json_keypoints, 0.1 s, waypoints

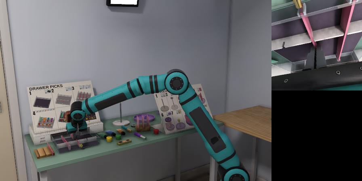R 838 458 35, 46 -17 -87, 33 94 -1, 2. Base. Camera -419 1305 618, 66 -73 -20, -75 -67 -2
{"arm": {"points": [783.6, 477.6, 139.9, 834.8, 447.2, 35.1, 842.1, 467.9, 35.0]}, "base": [0.0, 0.0, 0.000]}

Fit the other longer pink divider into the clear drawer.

{"arm": {"points": [782.5, 477.0, 138.7, 832.6, 441.1, 34.4, 843.6, 472.3, 34.2]}, "base": [0.1, 0.2, 0.000]}
